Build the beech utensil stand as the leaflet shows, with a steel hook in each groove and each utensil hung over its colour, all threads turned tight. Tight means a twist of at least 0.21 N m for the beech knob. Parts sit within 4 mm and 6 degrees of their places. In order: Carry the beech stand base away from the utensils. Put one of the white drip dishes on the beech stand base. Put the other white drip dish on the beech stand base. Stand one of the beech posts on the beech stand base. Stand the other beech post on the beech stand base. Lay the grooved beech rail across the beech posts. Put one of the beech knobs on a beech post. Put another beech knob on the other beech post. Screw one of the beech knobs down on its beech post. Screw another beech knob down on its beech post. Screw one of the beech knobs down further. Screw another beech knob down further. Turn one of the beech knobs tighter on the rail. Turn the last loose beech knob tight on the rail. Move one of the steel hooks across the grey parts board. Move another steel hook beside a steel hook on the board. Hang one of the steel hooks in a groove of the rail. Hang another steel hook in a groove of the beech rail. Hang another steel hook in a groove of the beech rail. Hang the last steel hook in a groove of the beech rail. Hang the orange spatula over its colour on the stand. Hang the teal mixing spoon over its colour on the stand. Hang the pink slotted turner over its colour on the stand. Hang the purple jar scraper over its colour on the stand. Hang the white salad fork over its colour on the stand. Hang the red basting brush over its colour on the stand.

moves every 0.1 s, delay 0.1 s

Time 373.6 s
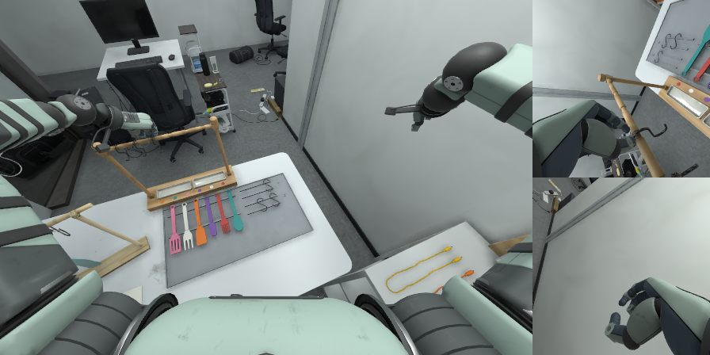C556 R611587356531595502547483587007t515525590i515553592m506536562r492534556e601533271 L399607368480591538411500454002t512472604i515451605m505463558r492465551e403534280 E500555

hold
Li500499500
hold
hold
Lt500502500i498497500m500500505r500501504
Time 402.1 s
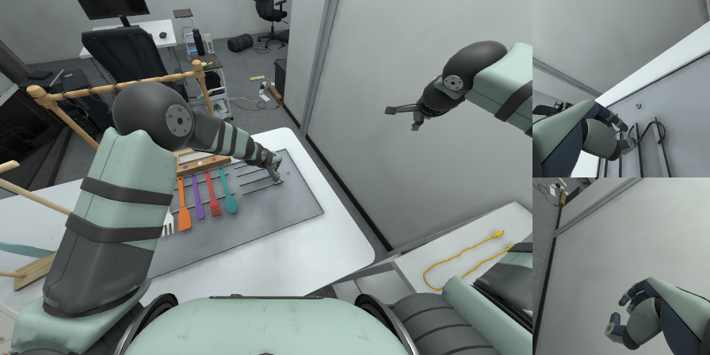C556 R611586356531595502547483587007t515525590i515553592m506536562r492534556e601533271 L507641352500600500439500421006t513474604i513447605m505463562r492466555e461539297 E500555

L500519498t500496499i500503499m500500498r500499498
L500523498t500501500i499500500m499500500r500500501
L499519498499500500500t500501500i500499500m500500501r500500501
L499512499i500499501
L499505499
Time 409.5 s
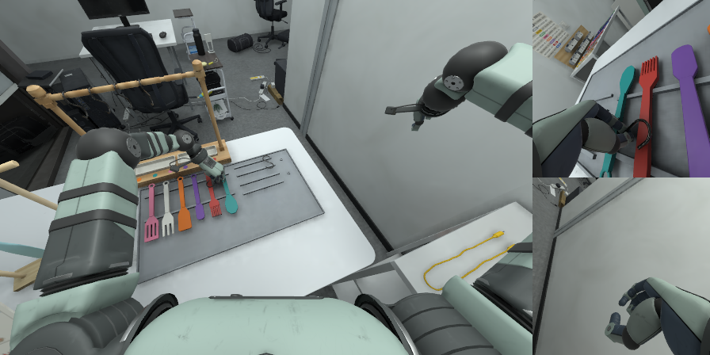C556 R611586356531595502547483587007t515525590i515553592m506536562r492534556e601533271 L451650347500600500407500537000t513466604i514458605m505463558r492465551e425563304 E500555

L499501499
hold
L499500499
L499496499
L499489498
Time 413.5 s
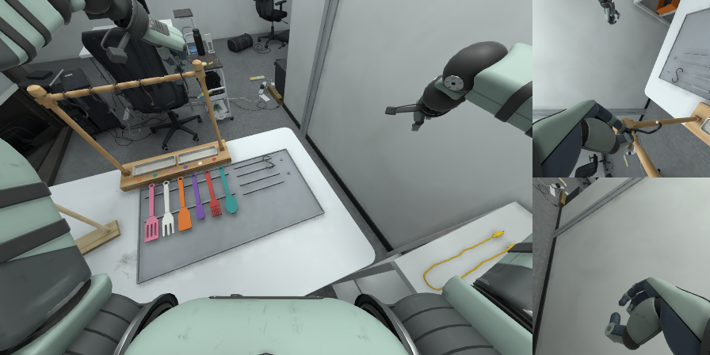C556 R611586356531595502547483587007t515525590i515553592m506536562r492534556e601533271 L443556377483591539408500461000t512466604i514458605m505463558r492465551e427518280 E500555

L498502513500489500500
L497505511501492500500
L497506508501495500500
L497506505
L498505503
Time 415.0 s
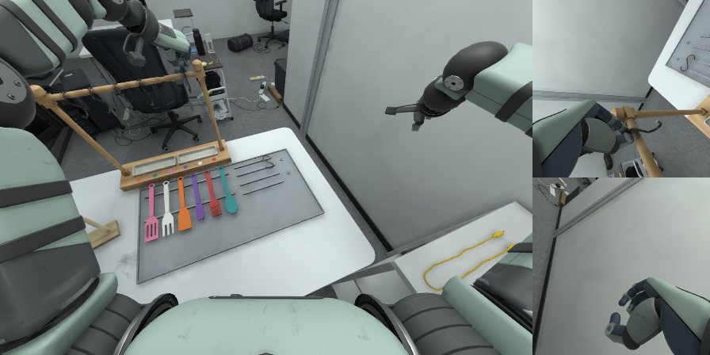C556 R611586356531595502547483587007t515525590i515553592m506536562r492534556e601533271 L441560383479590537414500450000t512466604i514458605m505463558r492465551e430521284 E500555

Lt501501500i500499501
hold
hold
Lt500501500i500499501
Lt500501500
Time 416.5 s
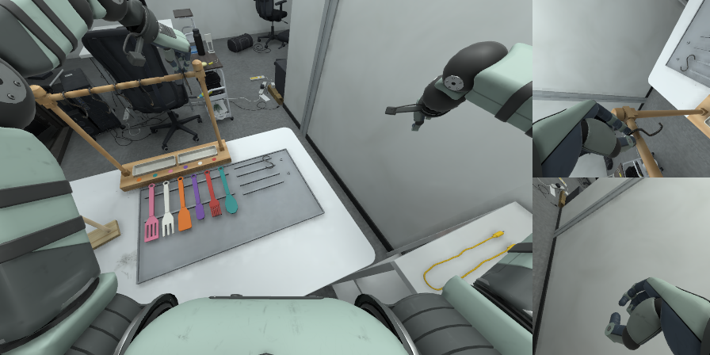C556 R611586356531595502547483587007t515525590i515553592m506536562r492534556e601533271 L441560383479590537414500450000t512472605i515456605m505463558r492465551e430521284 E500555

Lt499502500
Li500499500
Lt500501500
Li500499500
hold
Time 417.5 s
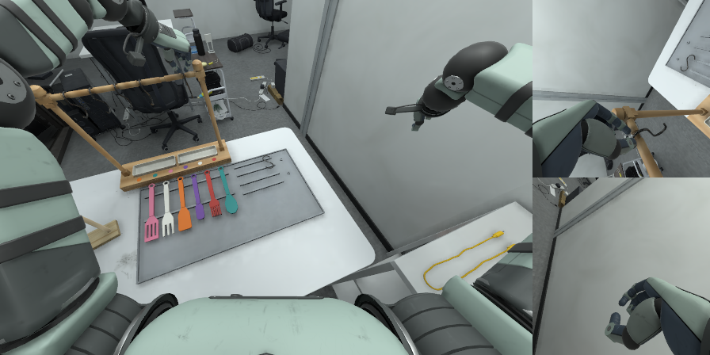C556 R611586356531595502547483587007t515525590i515553592m506536562r492534556e601533271 L441560383479590537414500450002t512474605i515454605m505463558r492465551e430521284 E500555

hold
Li500499500
hold
Li500499500
hold
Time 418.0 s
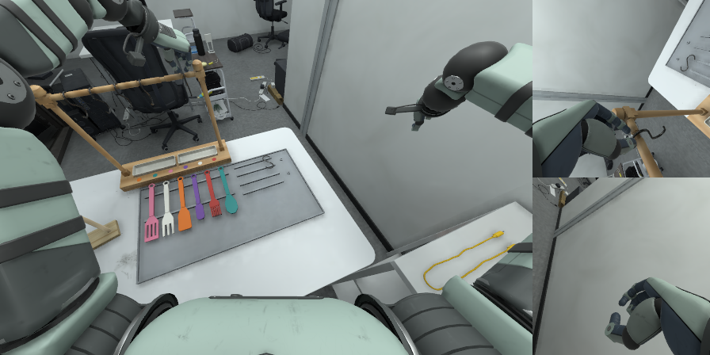C556 R611586356531595502547483587007t515525590i515553592m506536562r492534556e601533271 L441560383479590537414500450003t512474605i515453605m505463558r492465551e430521284 E500555

Li500499500
hold
Li500499500
hold
Li500499500
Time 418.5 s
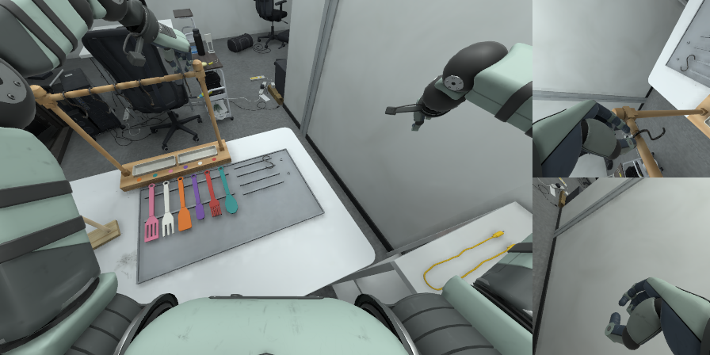C556 R611586356531595502547483587007t515525590i515553592m506536562r492534556e601533271 L441560383479590537414500450003t512474605i515452605m505463558r492465551e430521284 E500555

hold
hold
Lt501499500i499498500m500500505r500501504
Lt501500500i498496500
hold
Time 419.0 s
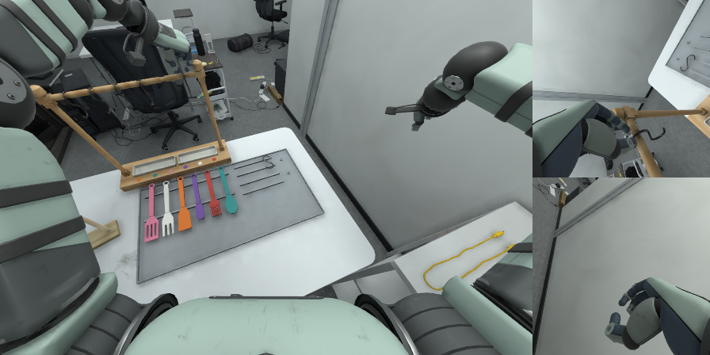C556 R611586356531595502547483587007t515525590i515553592m506536562r492534556e601533271 L441560383479590537414500450004t512473605i514450605m506464561r492466554e430521284 E500555

hold
hold
L500495497
L501488495
L504478493
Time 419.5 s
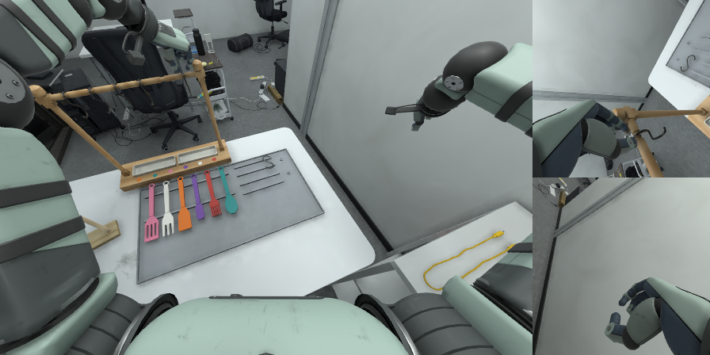C556 R611586356531595502547483587007t515525590i515553592m506536562r492534556e601533271 L441557383479590537414500450005t513474605i513448605m506463562r492466555e430520283 E500555

L508470490499499499500
L522475496497497496500
L538489505495494493500
L549504512493492491500
L552512515492491490500
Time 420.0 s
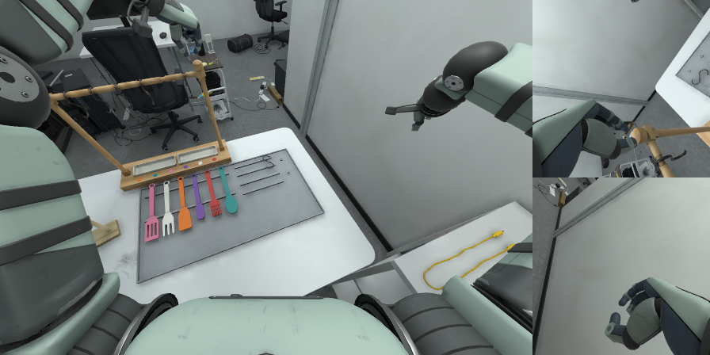C556 R611586356531595502547483587007t515525590i515553592m506536562r492534556e601533271 L456549384484594529418504443005t513474605i513447605m506463563r492466555e436523288 E500555

L548520512492491490500
L543529506493492491500
L534538500495493493500
L525545495496495496500
L519550492497496497500
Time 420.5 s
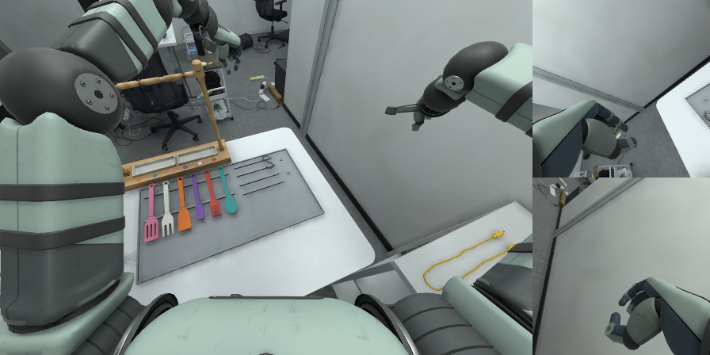C556 R611586356531595502547483587007t515525590i515553592m506536562r492534556e601533271 L478567386494599515427506431005t513474605i513447605m506463563r492466555e445527292 E500555

L516552491497497498500
L514553491497497498500
L514552490497497499500e505508506
L514553490497496499500
L514551490498497498500
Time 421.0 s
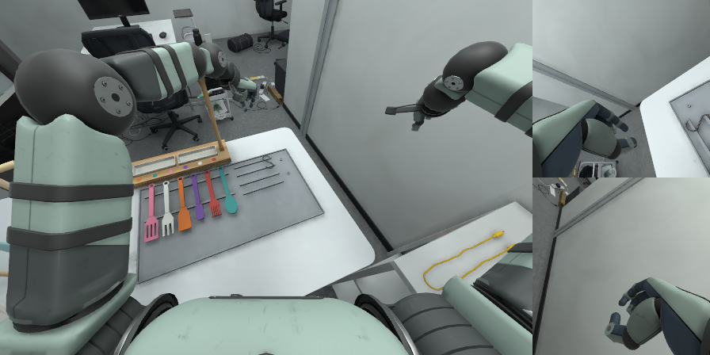C556 R611587356531595502547483587007t515525590i515553592m506536562r492534556e601533271 L486595381496600509432504427005t513474605i513447605m506463563r492466555e448529293 E500555

L514552490498497498500
L515552491497497499500
L515552491497497499500
L515552491497497498500
L514550490497497498500
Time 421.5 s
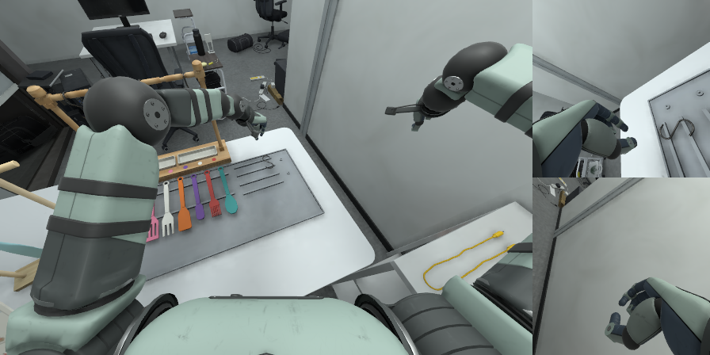C556 R611587356531595502547483587007t515525590i515553592m506536562r492534556e601533271 L495624377499600503436502423005t513474605i513447605m506463563r492466555e454540299 E500555

L513546491498497499500
L510535493499498499500
L506523495499498499500
L502511497
hold
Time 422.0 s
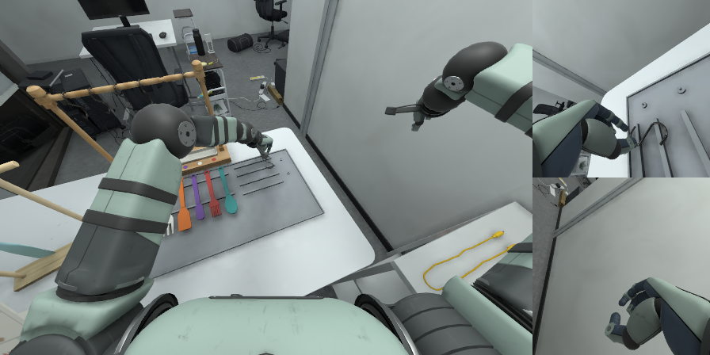C556 R611587356531595502547483587007t515525590i515553592m506536562r492534556e601533271 L500640374500600500440500420005t513474605i513447605m506463563r492466555e457550303 E500555

hold
hold
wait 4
L499504499t500499500i500501500
L499511498
L499519497499499500500
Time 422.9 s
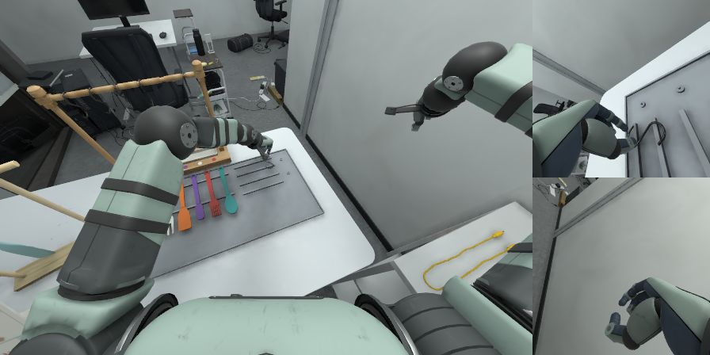C556 R611587356531595502547483587007t515525590i515553592m506536562r492534556e601533271 L500643374500600500440500420005t513473605i513448605m506463563r492466555e458552303 E500555

L499522497
L499519497500499500500
L499512498
L499505498
hold
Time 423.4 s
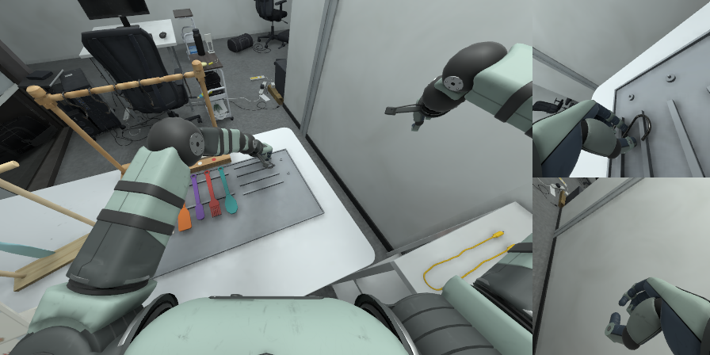C556 R611587356531595502547483587007t515525590i515553592m506536562r492534556e601533271 L500651373500600500441500419004t513473605i513448605m506463563r492466555e458557305 E500555

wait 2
L499500499t500496500i500503500
L499499499t500495500i501505500
Lt500494500
Lt500494500i501506500
Lt500495500i501506500
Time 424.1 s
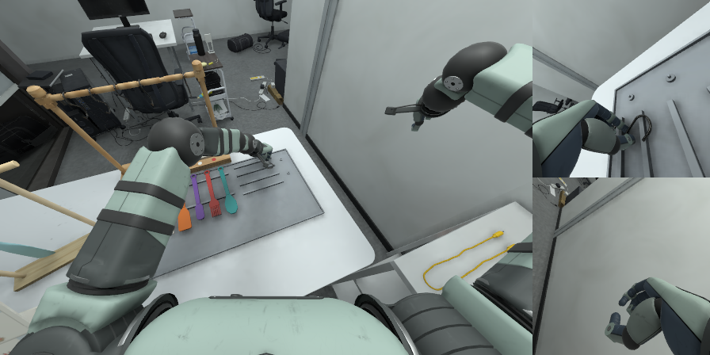C556 R611587356531595502547483587007t515525590i515553592m506536562r492534556e601533271 L499651373500600500441500419000t513467605i514452606m506463563r492466555e458557305 E500555

L499499498i501506499
Lt500496498m500500499
Lt500495498i500505498m500500497r500500498
L499501499i500503498
L499502499t501495498m500500497r500500497
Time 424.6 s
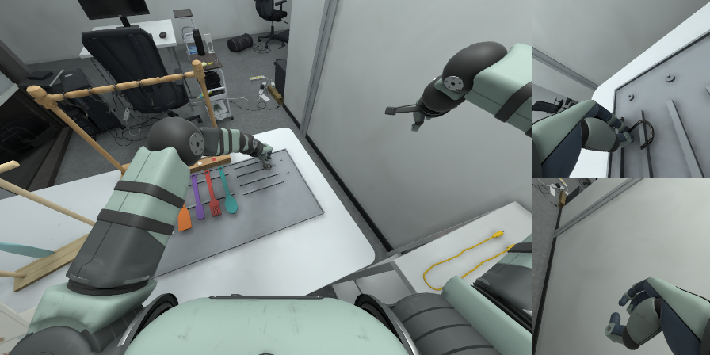C556 R611587356531595502547483587007t515525590i515553592m506536562r492534556e601533271 L499651373500600500441500419000t512466605i514455606m506463560r492466554e458557305 E500555

L499502499t501496499m500500498
hold
L499500499t501496499i501504499m500500498r500499499
L499498499
hold
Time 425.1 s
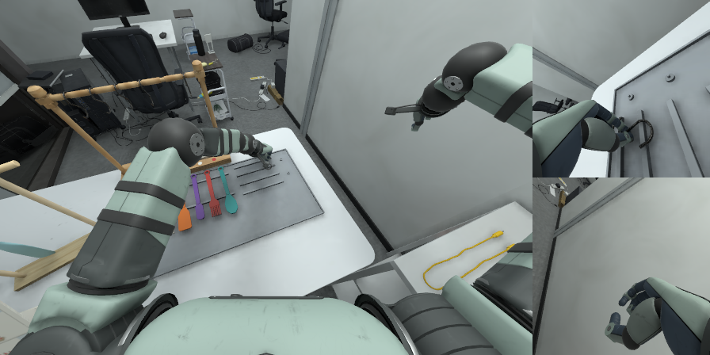C556 R611587356531595502547483587007t515525590i515553592m506536562r492534556e601533271 L499651373500600500441500419000t513465604i514455605m506463557r492466551e458557305 E500555

hold
hold
L499494499
L499490499
L499486499
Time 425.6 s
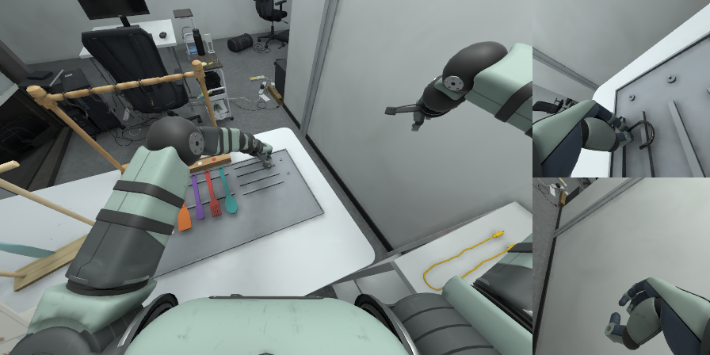C556 R611587356531595502547483587007t515525590i515553592m506536562r492534556e601533271 L499649373500600500441500419000t513464604i514455605m506463557r492465551e458555304 E500555

L499483499
L499484499
L499488499
Lt501496499
L500497499i500502500
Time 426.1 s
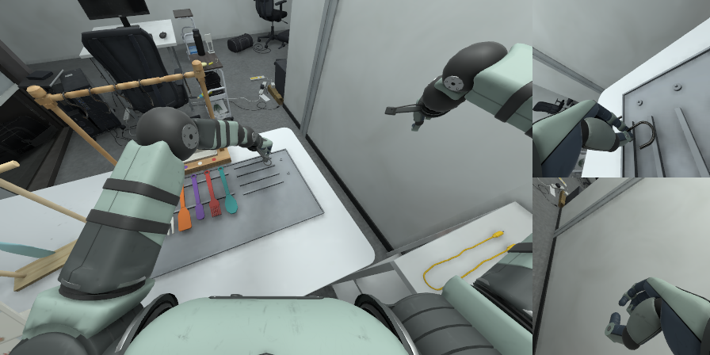C556 R611587356531595502547483587007t515525590i515553592m506536562r492534556e601533271 L499643373500600500441500419000t513464604i514456605m506463557r492465551e458551303 E500555

Lt500497499i500503499
hold
hold
L501494497i501504499
L504488495
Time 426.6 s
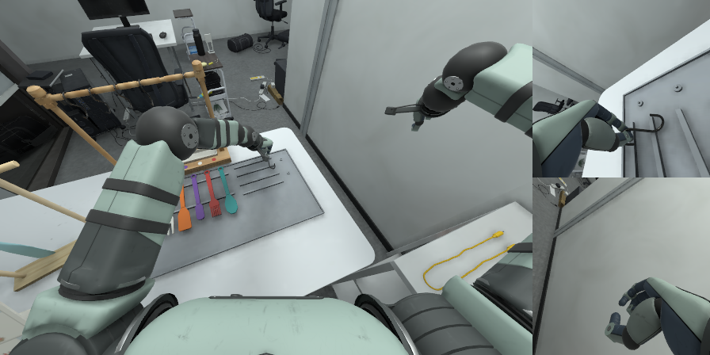C556 R611587356531595502547483587007t515525590i515553592m506536562r492534556e601533271 L500642372500600500441500419000t512464604i514455605m506463557r492465551e458550303 E500555

L507483493
L509479491
L509477491
L509476492
L506473494
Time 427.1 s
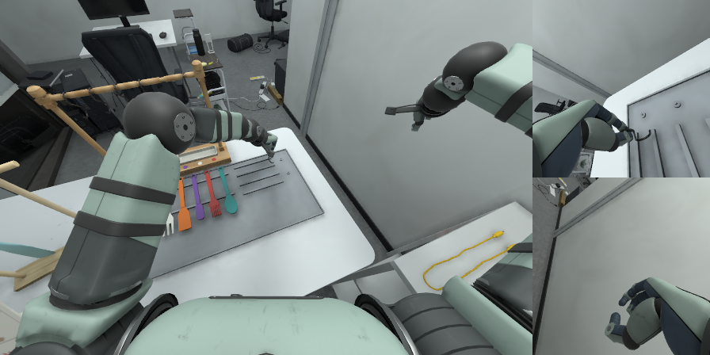C556 R611587356531595502547483587007t515525590i515553592m506536562r492534556e601533271 L505631369500600500441500420000t512464604i514456605m506463557r492465551e460541299 E500555

L501467496
L491462496500502502500
L481459494500504505500
L471459492499506507500
L466459491499508508500
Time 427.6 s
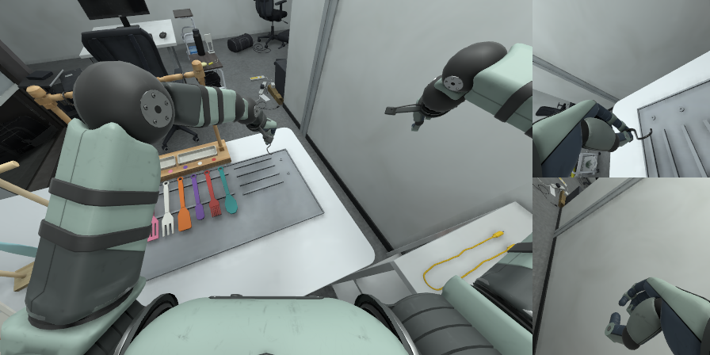C556 R611587356531595502547483587007t515525590i515553592m506536562r492534556e601533271 L498612367494600500436496423000t512464604i514456605m506463557r492465551e457528291 E500555

L462460491500509509500
L462460490500509509500
L462460491500509508500
L462461493501509507500
L461462495502509506500
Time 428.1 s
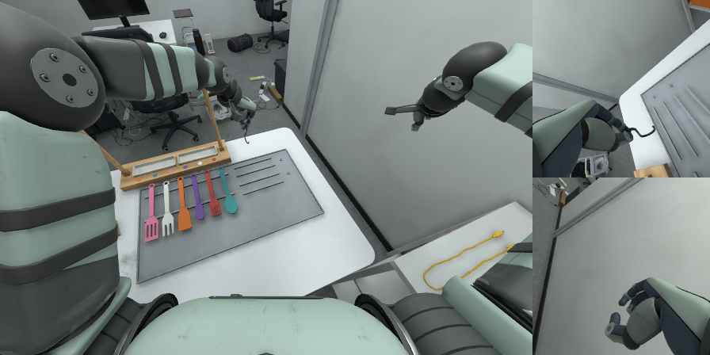C556 R611587356531595502547483587007t515525590i515553592m506536562r492534556e601533271 L478591363479598503426486434000t512464604i514456605m506463557r492465551e449516281 E500555

L460462496503509505500
L460461497505509503500
L460462498506509502500
L459462500507509501500
L458463502507509500500
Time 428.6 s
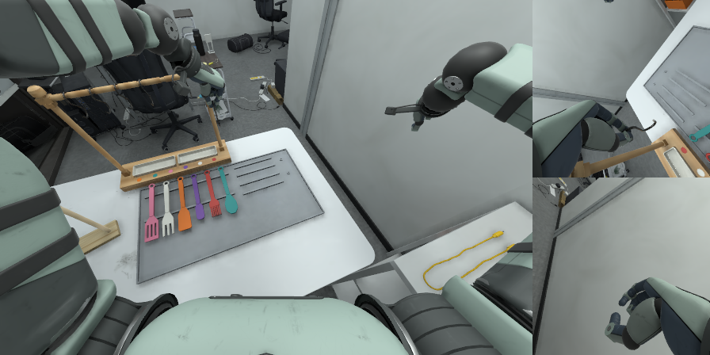C556 R611587356531595502547483587007t515525590i515553592m506536562r492534556e601533271 L457570363475595517417487446000t512464604i514456605m506463557r492465551e438510273 E500555

L458463503508510499500
L458464504508510498500
L458464504508509498500
L459468504508509498500
L466486506507508499500
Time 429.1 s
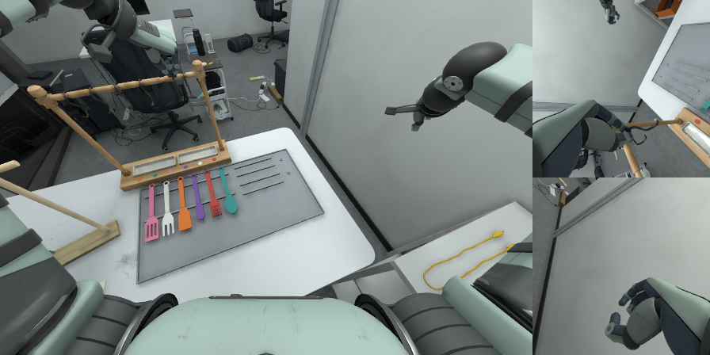C556 R611587356531595502547483587007t515525590i515553592m506536562r492534556e601533271 L436551367483592535408497461000t512464604i514456605m506463557r492465551e422513271 E500555

L474506507505505499500
L485515506502503499500
L495514503501501500500
L500508501
hold
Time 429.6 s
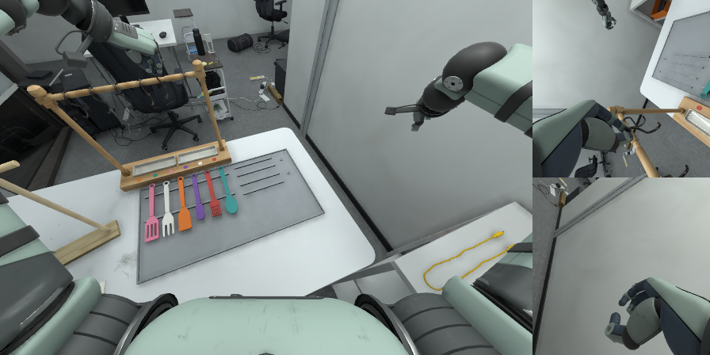C556 R611587356531595502547483587007t515525590i515553592m506536562r492534556e601533271 L429556370485591540406500466000t512464604i514456605m506463557r492465551e417517273 E500555

hold
hold
hold
hold
L501500498
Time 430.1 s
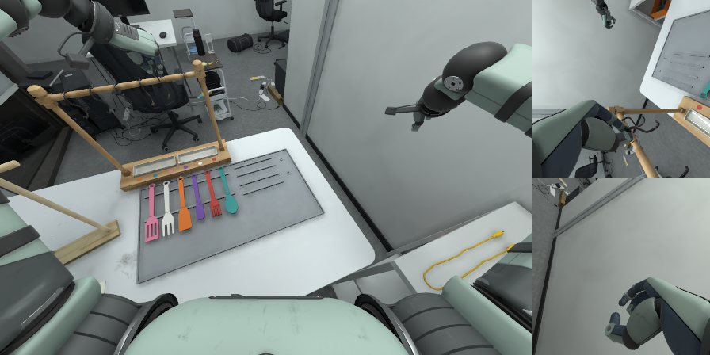C556 R611587356531595502547483587007t515525590i515553592m506536562r492534556e601533271 L429556370485591540406500466000t512464604i514456605m506463557r492465551e417517274 E500555

L501500498
hold
hold
L499500503500497500500
L497500508500493500500
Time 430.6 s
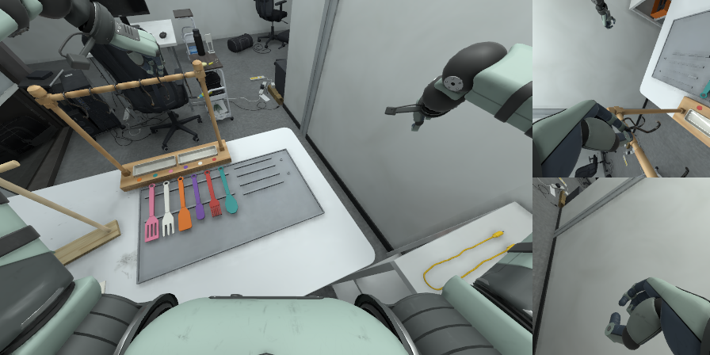C556 R611586356531595502547483587007t515525590i515553592m506536562r492534556e601533271 L429556370485591539407500464000t512464604i514456605m506463557r492465551e418517274 E500555

L496501513500491500500
L496503514500491499500
L497504512501493499500
L497505508501496500500
L497505504
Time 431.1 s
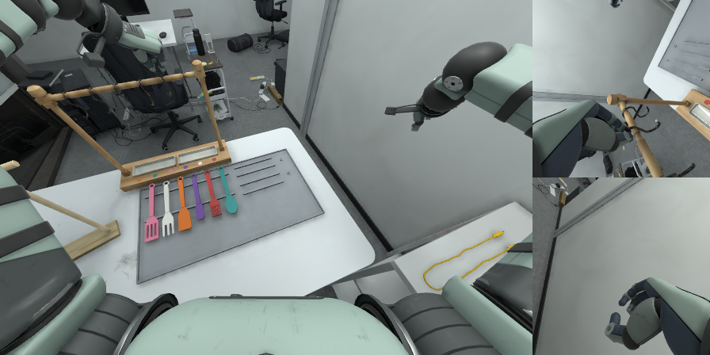C556 R611587356531595502547483587007t515525590i515553592m506536562r492534556e601533271 L427558377480591537412501452000t512464604i514456605m506463557r492465551e420519278 E500555

L498505502500499500500
L499503501
hold
hold
hold
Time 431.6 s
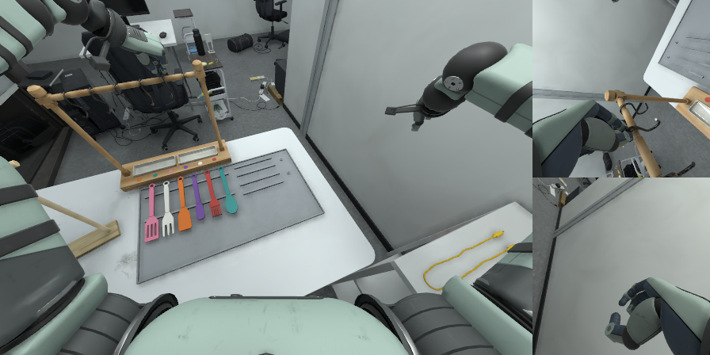C556 R611587356531595502547483587007t515525590i515553592m506536562r492534556e601533271 L427560378480591537413500451000t512464604i514456605m506463557r492465551e420520279 E500555

hold
Lt501501500i500499500r500500499
hold
Lt501501500i500499500
Lt501501500i501499500
